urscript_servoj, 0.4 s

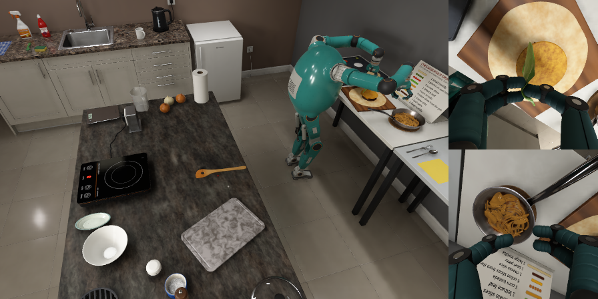R joints 76 97 -58 118 95 -85 -87, 409 -377 1051, 20 -6 -98, -61 77 -17, 26, tips 0 -22 129, 12 21 131, -12 21 131. L joints 95 25 -66 99 -89 97 45, 366 -55 1002, 0 0 -100, 68 -73 0, 0, tips 0 9 129, 12 -5 130, -12 -6 131. Torso joints 485. Base. Camera -1049 -1829 2151, 11 71 -69, 99 -16 0
servoj([1.3348, 1.6851, -1.0181, 2.0585, 1.6546, -1.4752, -1.5192]) # right
rq_move(203) # right
set_thumb([0.000, -0.022, 0.129]) # right
set_index([0.012, 0.021, 0.131]) # right
set_middle([-0.012, 0.021, 0.131]) # right
servoj([1.6514, 0.4360, -1.1432, 1.7208, -1.5597, 1.6933, 0.7904]) # left
rq_move(255) # left
set_thumb([0.000, 0.009, 0.129]) # left
set_index([0.012, -0.005, 0.130]) # left
set_middle([-0.012, -0.006, 0.131]) # left
set_torso([0.485])
set_base([0.000, 0.000, 0.0000])

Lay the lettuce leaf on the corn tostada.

set_index([0.012, 0.020, 0.130]) # right
servoj([1.6327, 0.3574, -1.1924, 1.5874, -1.6200, 1.6444, 0.7211]) # left
set_thumb([0.000, 0.005, 0.127]) # left
set_index([0.012, -0.001, 0.128]) # left
set_middle([-0.012, -0.002, 0.129]) # left
set_base([0.000, 0.000, 0.0001])
